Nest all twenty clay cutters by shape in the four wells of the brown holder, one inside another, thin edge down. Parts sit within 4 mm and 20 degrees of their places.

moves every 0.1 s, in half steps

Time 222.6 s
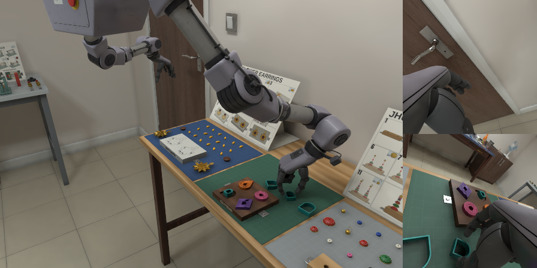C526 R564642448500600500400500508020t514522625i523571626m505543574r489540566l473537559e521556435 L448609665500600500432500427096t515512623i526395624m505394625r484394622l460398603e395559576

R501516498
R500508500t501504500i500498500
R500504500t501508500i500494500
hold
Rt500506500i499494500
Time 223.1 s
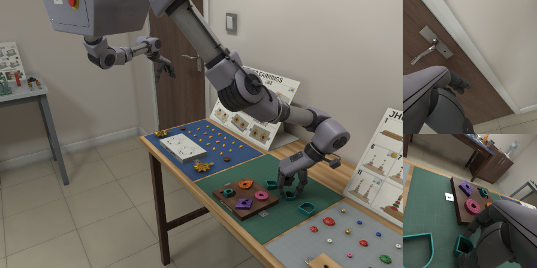C526 R564644448500600500400500508013t515528625i522567626m505543574r489540566l473537559e521556438 L448609665500600500432500427096t515512623i526395624m505394625r484394622l460398603e395559576

Rt500503499i500497499
Rt500504498i499495498m500500498r500500498l500500499
R500498500m500500497r500500497l500500498
R500484500m500500497
R498468499t501504499i500497499m500500497r500501498l500501498
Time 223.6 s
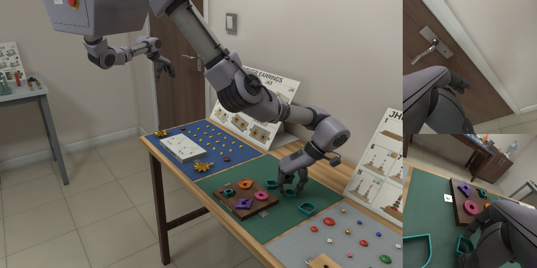C526 R564642449500600500400500508012t514527624i522566625m505544571r489540563l473537557e521556437 L448609665500600500432500427096t515512623i526395624m505394625r484394622l460398603e395559576

R490462497500508500500
R474464500500518500500
R449470502501536498500
R423476502501552498500
R408486502502560501500
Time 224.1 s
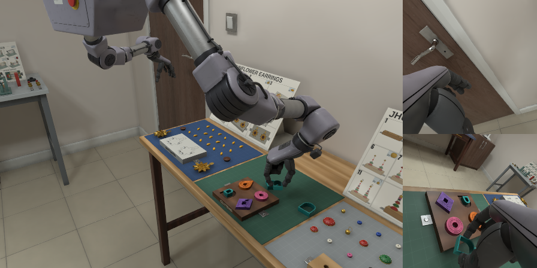C526 R551633449502600499407502537012t515528624i522566625m505544570r489541563l473538556e513550412 L448609665500600500432500427096t515512623i526395624m505394625r484394622l460398603e395559576

R404492507503564503500
R404496507503564503500
R404498504503564503500
R402500503503566500500
R408500505503564500500
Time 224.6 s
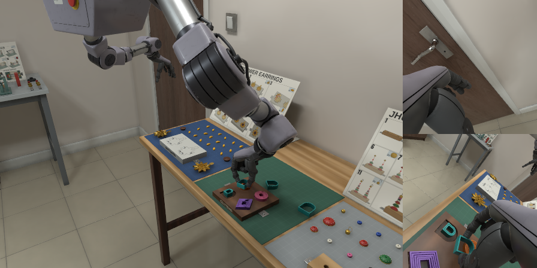C526 R528633450500600499439501579012t515528624i522566625m505544570r489541563l473538556e503533387 L448609665500600500432500427096t515512623i526395624m505394625r484394622l460398603e395559576

R429500504504548501500
R453502503503534500500
R477502502
hold
hold
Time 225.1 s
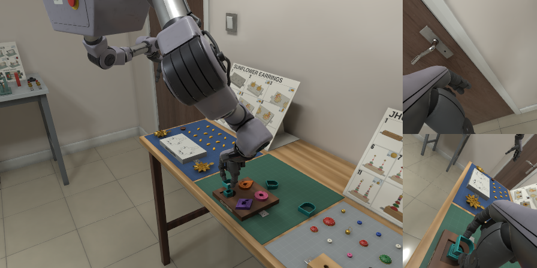C526 R517633451500600500462500592012t515528624i522566625m505544570r489541563l473538556e494529382 L448609665500600500432500427096t515512623i526395624m505394625r484394622l460398603e395559576

R501500498502502501500
hold
hold
R500510500500506500500
R498522499500512500500
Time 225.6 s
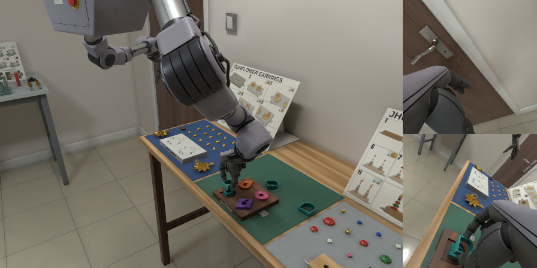C526 R517634450499600500465499594012t515528624i522566625m505544570r489541563l473538556e494529382 L448609665500600500432500427096t515512623i526395624m505394625r484394622l460398603e395559576

R498524499
R500518500
R500514500
R500514500t502504500i499496500m500500499r500500499l500500499
R500514500
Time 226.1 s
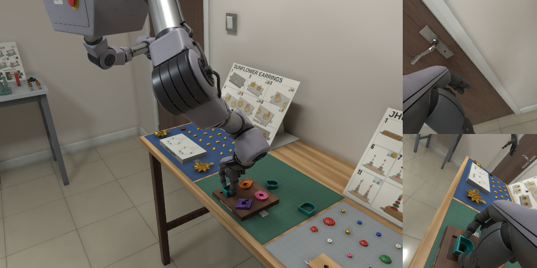C526 R517639450500600500467499595012t515528624i522566626m505544569r489541562l473538556e489534384 L448609665500600500432500427096t515512623i526395624m505394625r484394622l460398603e395559576

R502512501500496500500
R500510500
R500508500498496499500
hold
hold
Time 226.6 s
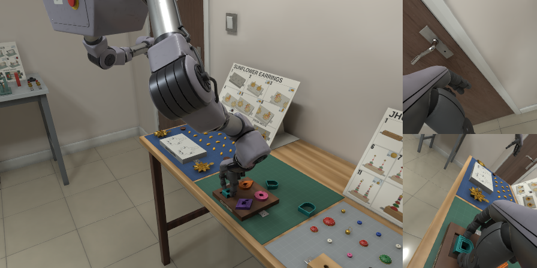C526 R517641450500600500465500594012t516528625i522566626m505544569r489541562l473538556e487537386 L448609665500600500432500427096t515512623i526395624m505394625r484394622l460398603e395559576

R500500500
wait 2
Rt500502499i500498499
Rt500501500i500500501
Rt500499500i500501500
hold
Rt500499500i500502500
Rt500499500i500502500
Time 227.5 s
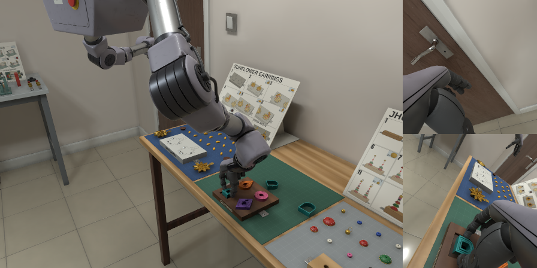C526 R517641450500600500465500594014t515526625i522567626m505543569r489541562l473538556e487537386 L448609665500600500432500427096t515512623i526395624m505394625r484394622l460398603e395559576

Rt501495500i501507500
Rt500496500m500500503r500500502l500500502
Rm500500504r500499503l500499503
Rt499500499i500502499m500500504r500499503
R500492500r500500502l500500502
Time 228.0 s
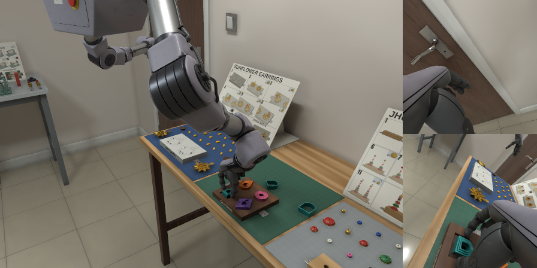C526 R517641450500600500465500594021t516522625i523573626m505543572r489540564l473538558e487537386 L448609665500600500432500427096t515512623i526395624m505394625r484394622l460398603e395559576

R500480500i500498500m500500502r500500502l500500501
R507472501500502500500t500497500i500501500m500500501l500500501
R519470505502506501500
R541472513500514500500
R568478522500526500500
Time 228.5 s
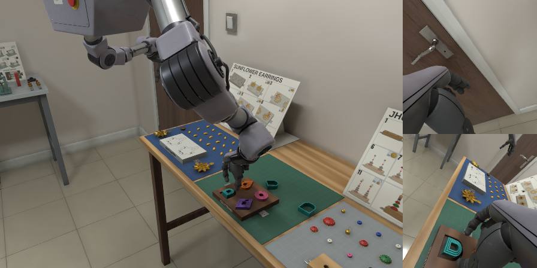C526 R521634452500600500470500595024t515520624i523574625m505543574r489540566l473538559e494531383 L448609665500600500432500427096t515512623i526395624m505394625r484394622l460398603e395559576

R587486530500534500500
R593498532500536500500
R594510533501538498500
R596518532500538497500
R584518527498532499500
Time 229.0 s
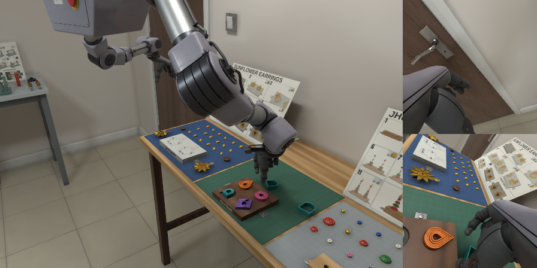C526 R545634460499600500503500600024t515520624i523574625m505543574r489540566l473538559e500539391 L448609665500600500432500427096t515512623i526395624m505394625r484394622l460398603e395559576

R560516521498524499500
R532512511500514497500
R510506503
hold
R500500500
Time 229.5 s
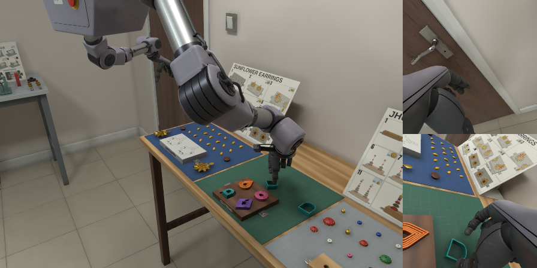C526 R554637463500600500515500599024t515520624i523574625m505543574r489540566l473538559e500545396 L448609665500600500432500427096t515512623i526395624m505394625r484394622l460398603e395559576

hold
hold
R500516500
R500528500502502501500
R499530502
R500524500500500500500
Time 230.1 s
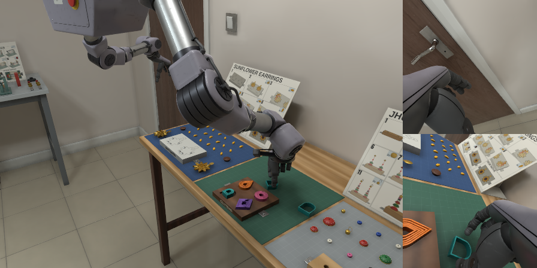C526 R554641463500600501515499599024t515520624i523574625m505543574r489540566l473538559e498548399 L448609665500600500432500427096t515512623i526395624m505394625r484394622l460398603e395559576

R501518498
R500510500t500502500
Rt500505500i500496500
hold
Rt500504500
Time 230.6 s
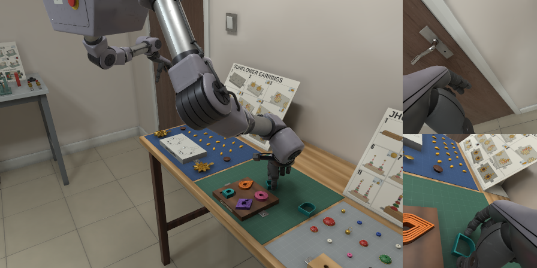C526 R554644463500600501515500599019t515523624i523571625m505543574r489540566l473538559e498550401 L448609665500600500432500427096t515512623i526395624m505394625r484394622l460398603e395559576

Rt500504500i500496500
hold
Rt500501500i500499500
Rt500502499i500498499m500500498r500500498l500500499
R500498500t501504499i500496499m500500497r500500497l500500498
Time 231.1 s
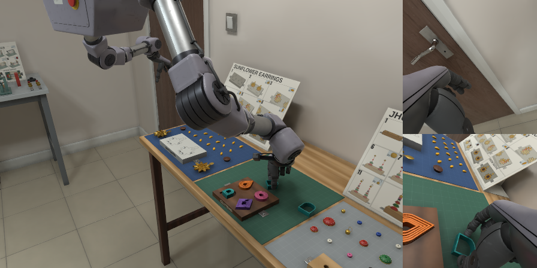C526 R554644463500600500515500599017t515525624i523570625m505543573r489540565l473538559e498550401 L448609665500600500432500427096t515512623i526395624m505394625r484394622l460398603e395559576

R500484500m500500497
R498468499m500500497r500501498l500500498
R489462494500494500500t500504500r500501498l500501498
R475464490500488500500
R447468483500478500500
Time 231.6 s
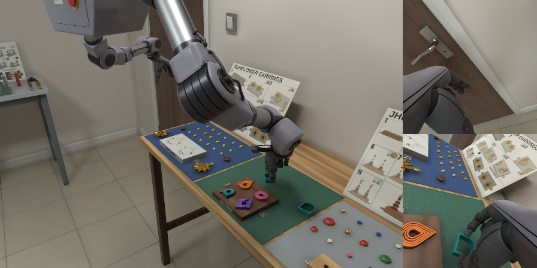C526 R550635462500600500509500600016t515525625i522570625m505543570r489541562l473538556e499543394 L448609665500600500432500427096t515512623i526395624m505394625r484394622l460398603e395559576

R422474475500468500500
R406484470500460500500
R404492468500458503500
R405498471500458503500
R409500472500460500500
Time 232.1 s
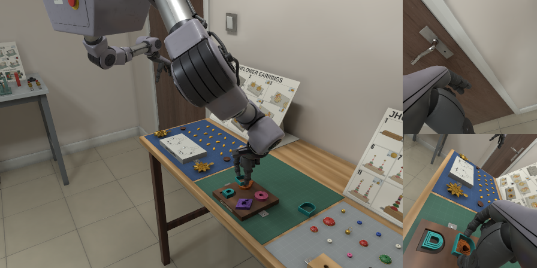C526 R525632454500600500472500596016t515525625i523570625m505543569r489541562l473538556e498530384 L448609665500600500432500427096t515512623i526395624m505394625r484394622l460398603e395559576

R428502477500470500500
R454502483500480503500
R478502492500490503500
hold
hold
hold
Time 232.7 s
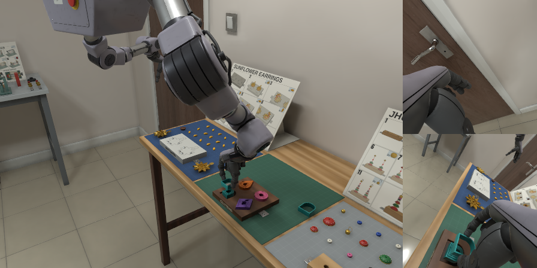C526 R517633451500600500460500592016t515525625i523570625m505543569r489541562l473538556e494529382 L448609665500600500432500427096t515512623i526395624m505394625r484394622l460398603e395559576

R501510496497506500500
R499522494497512500500
R498524496500510500500
R498518499
R500514500
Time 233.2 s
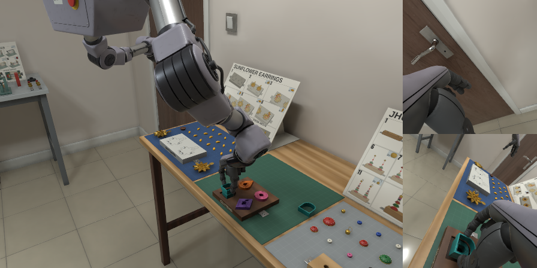C526 R517637450500600500466500594016t515525625i523570625m505543569r489541562l473538556e490533383 L448609665500600500432500427096t515512623i526395624m505394625r484394622l460398603e395559576

R499514502
R500514503498498499500
R502512501498496499500
R502510501500496500500
R502508501500496500500t502504499
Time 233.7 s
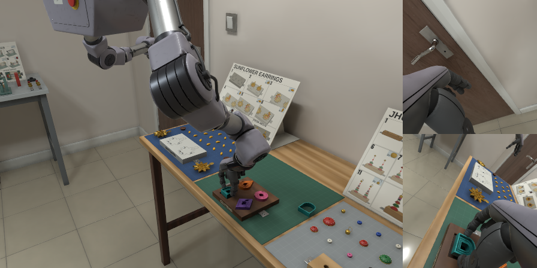C526 R517640450500600499464501593016t515525625i523570625m505543569r489541562l473538556e488537386 L448609665500600500432500427096t515512623i526395624m505394625r484394622l460398603e395559576

hold
hold
R500500500
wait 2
Rt500502500i500498500
Rt499500500i500499500
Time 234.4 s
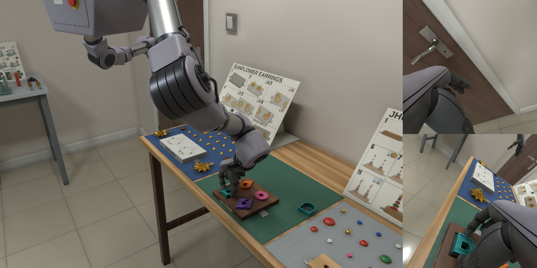C526 R517641450500600499463501593016t516525624i523570625m505543569r489541562l473538556e487538386 L448609665500600500432500427096t515512623i526395624m505394625r484394622l460398603e395559576

Rt500499500i500501500
hold
Rt501499500i500501500
Rt500499500i500502500
Rt500498500i500502500
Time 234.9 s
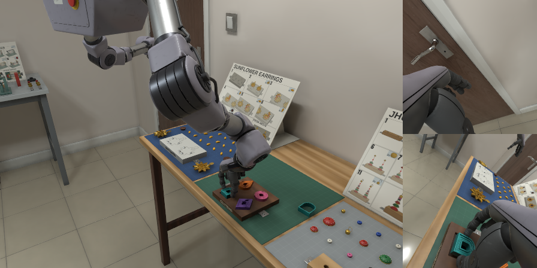C526 R517641450500600499463501593019t516524625i523571625m505543569r489541562l473538556e487538386 L448609665500600500432500427096t515512623i526395624m505394625r484394622l460398603e395559576

Rt500497500m500500501r500500501l500500501
Rt500496500m500500503r500499502l500499502
Rr500499503l500499503
R500492500t499498500m500500503r500499503
R500480500m500500502
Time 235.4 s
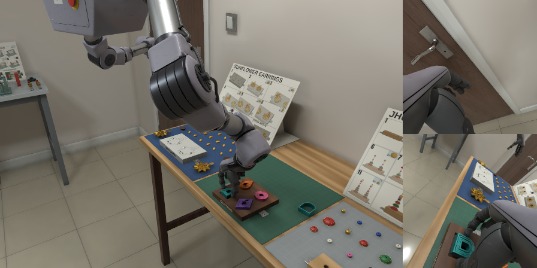C526 R517640451500600499463501593023t516520625i523573625m505543572r489540565l473538559e488537386 L448609665500600500432500427096t515512623i526395624m505394625r484394622l460398603e395559576

R508472496500498500500t499497500i500503500l500500501
R521470494t500497500
R547472484500496500500
R578476474502494501500i500501500
R603482468502492501500
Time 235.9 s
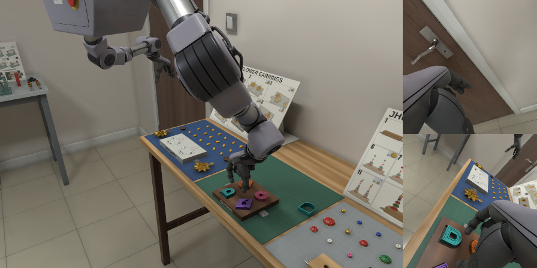C526 R526633447500600499460501592028t515517625i523576626m505543574r489540566l473538559e503526383 L448609665500600500432500427096t515512623i526395624m505394625r484394622l460398603e395559576

R616492466500490500500
R616502466500490500500
R614508464500492500500
R614512462500492500500
R617518461498490499500
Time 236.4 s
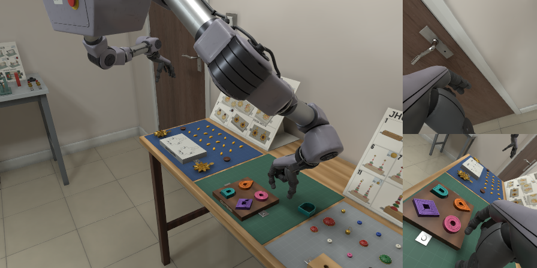C526 R558633437500600500453500588028t515517625i523576626m505543574r489540566l473538560e516533395 L448609665500600500432500427096t515512623i526395624m505394625r484394622l460398603e395559576

R595520469498492499500
R565516481497494500500
R536512488497496500500
R515506494
R503504497
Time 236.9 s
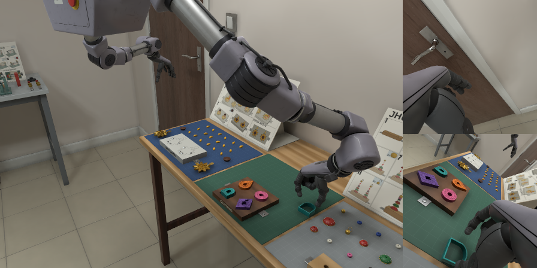C526 R574637433500600501448499586028t515517625i523576626m505543574r489540566l473538560e524542413 L448609665500600500432500427096t515512623i526395624m505394625r484394622l460398603e395559576

hold
hold
R501516498
R501530498
R500532500
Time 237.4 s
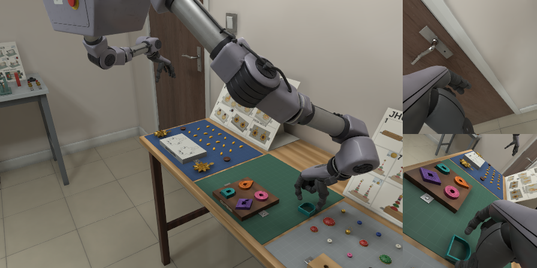C526 R574639432500600500448500586028t515517625i523576626m505543574r489540566l473538560e525544417 L448609665500600500432500427096t515512623i526395624m505394625r484394622l460398603e395559576

R500526500
R500516500
R499508502t500503500i500499500
Rt500506500i500495500
R500502500
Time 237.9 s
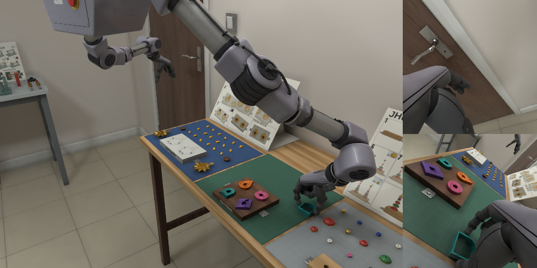C526 R573644432500600500448500586025t515519625i523575626m505543574r489540566l473538560e528546424 L448609665500600500432500427096t515512623i526395624m505394625r484394622l460398603e395559576

Rt500505500i500495500
R500500500t500500499i500499500
Rt501503499i500497499m500500499r500500499l500500499
R501498498m500500498r500501498l500500498
R503484500t501504500i500496500m500500497
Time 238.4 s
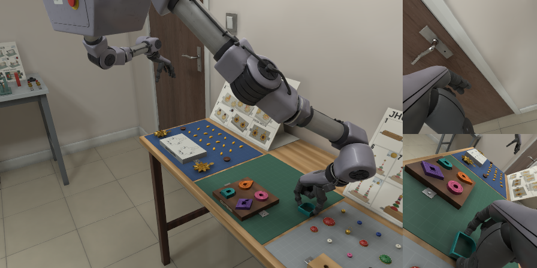C526 R574644432500600500448500586021t515521624i523572625m505543573r489540565l473538559e528546424 L448609665500600500432500427096t515512623i526395624m505394625r484394622l460398603e395559576

R500468500t500504500i500497500m500500497r500501498l500500498
R486462501500502500500r500500498l500501498
R470462509
R437470521500504500500
R407476532500506500500
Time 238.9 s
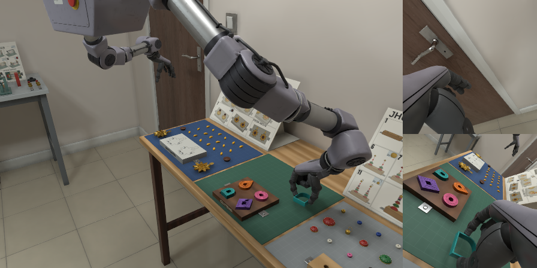C526 R567635434501600499450501586021t515522624i523572626m505543570r489541562l473538556e519538403 L448609665500600500432500427096t515512623i526395624m505394625r484394622l460398603e395559576

R386484536502506501500
R383490539504506501500
R383496539504508501500
R384498537502508501500
R383500539502506501500
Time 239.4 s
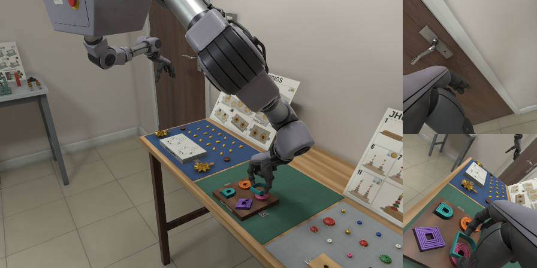C526 R536632444500600499455501589021t515522624i523572626m505543570r489541562l473538556e509526386 L448609665500600500432500427096t515512623i526395624m505394625r484394622l460398603e395559576

R393502536503506500500
R415502528
R444500518502504501500
R477500509
R493500502
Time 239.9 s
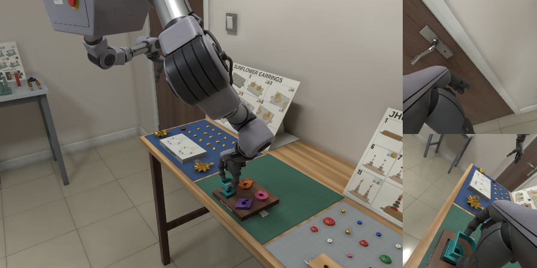C526 R517633451500600500459500591021t515522624i523572626m505543570r489541562l473538556e495529382 L448609665500600500432500427096t515512623i526395624m505394625r484394622l460398603e395559576

R500500500
hold
R500502500
R500510497500504500500
R500520497502508501500
R498522499
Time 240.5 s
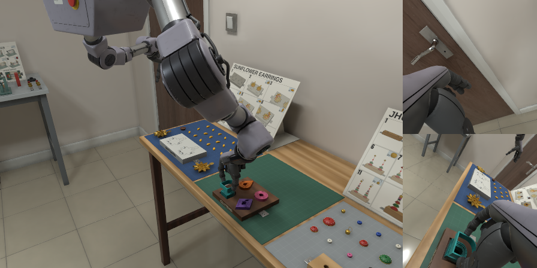C526 R517635450499600501462499592021t515522624i523572626m505543570r489541562l473538556e493531383 L448609665500600500432500427096t515512623i526395624m505394625r484394622l460398603e395559576

R497518500500502500500
R499512502
R500512500
R501512498500496500500
R502510501500494500500
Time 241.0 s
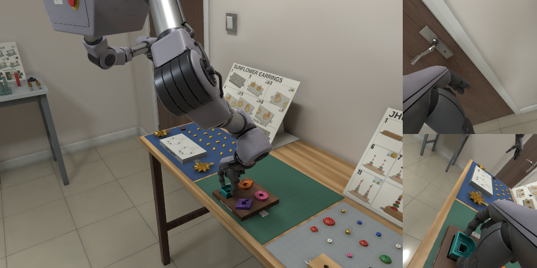C526 R516639450499600501461499592021t515522624i523572626m505543570r489541562l473538556e490535385 L448609665500600500432500427096t515512623i526395624m505394625r484394622l460398603e395559576

R502510501
R500512500
hold
R500502500
hold
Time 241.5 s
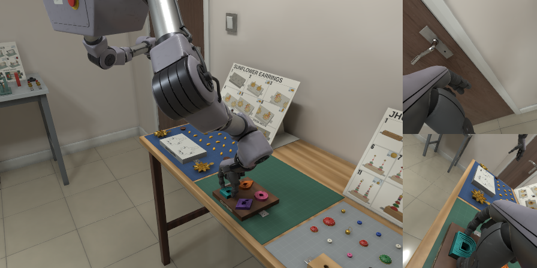C526 R516641450499600501460499592021t515522624i523572626m505543570r489541562l473538556e489538386 L448609665500600500432500427096t515512623i526395624m505394625r484394622l460398603e395559576

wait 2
Rt501502500i500498500
Rt500499500i500499500
Ri500501500
Rt500499500
Rt500499500i500502500
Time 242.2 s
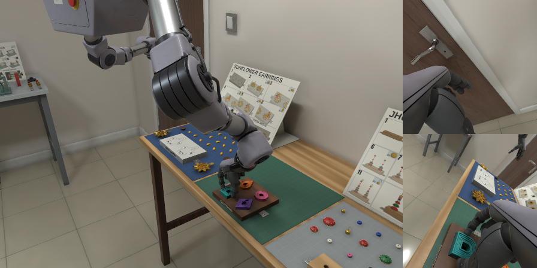C526 R516641450499600501460499592023t515520625i523573626m505543570r489541562l473538556e489538386 L448609665500600500432500427096t515512623i526395624m505394625r484394622l460398603e395559576

hold
Rt500497500i500504500
Rt500497500i500502500m500500502r500500502l500500502
Rm500500503r500500503l500499503
Rm500500503
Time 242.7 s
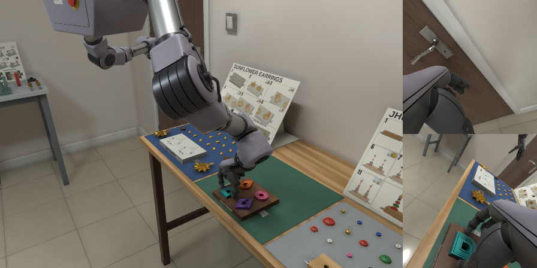C526 R516641450499600501460499592027t515518625i523576626m505543572r489541564l473538558e489538386 L448609665500600500432500427096t515512623i526395624m505394625r484394622l460398603e395559576

R500492500m500500502r500500502
R500480500l500500501
R506472499t500497500i500502500m500500501
R517470498t500494500i500506500
R541466495t500491500i501509500
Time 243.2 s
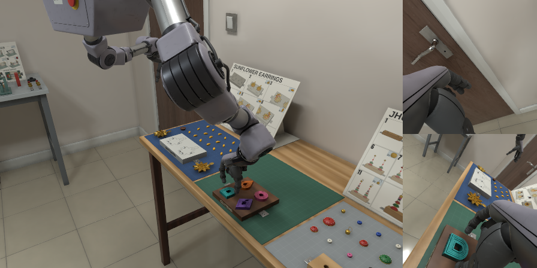C526 R519635450499600501460499592033t515514625i523580626m505543574r489541565l473538559e493532384 L448609665500600500432500427096t515512623i526395624m505394625r484394622l460398603e395559576

R567462490t500489500i501510500
R587462489
R593468488498498499500
R593474488
R595474488
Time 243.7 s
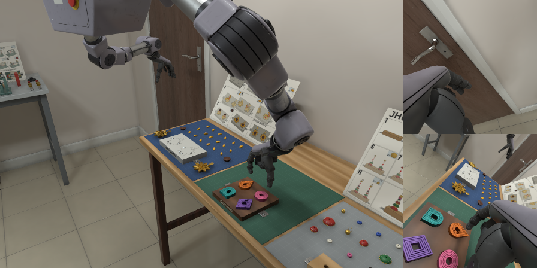C526 R540627447500600500459500591046t515504625i524588626m505543574r489541565l473538559e515519386 L448609665500600500432500427096t515512623i526395624m505394625r484394622l460398603e395559576

R581478489
R559484491
R532492495
hold
R503500500
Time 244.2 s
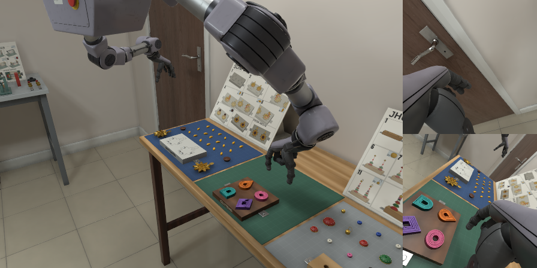C526 R554623445500600500459500591046t515504625i524588626m505543574r489541565l473538559e521518390 L448609665500600500432500427096t515512623i526395624m505394625r484394622l460398603e395559576

hold
R500500500
hold
hold
hold
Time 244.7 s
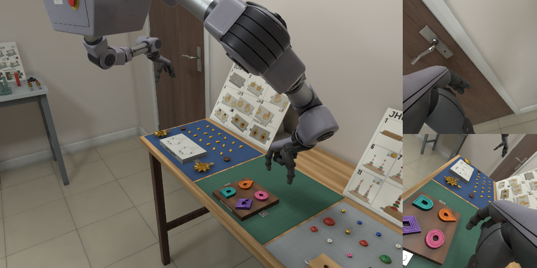C526 R554623445500600500459500591046t515504625i524588626m505543574r489541565l473538559e521518390 L448609665500600500432500427096t515512623i526395624m505394625r484394622l460398603e395559576

hold
hold
hold
hold
hold
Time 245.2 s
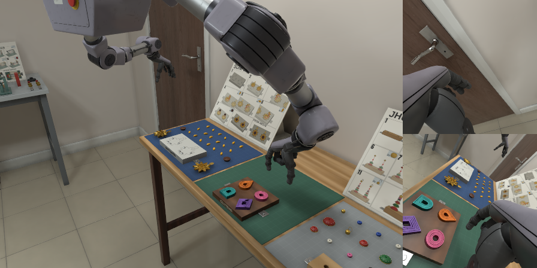C526 R554623445500600500459500591046t515504625i524588626m505543574r489541565l473538559e521518389 L448609665500600500432500427096t515512623i526395624m505394625r484394622l460398603e395559576

done
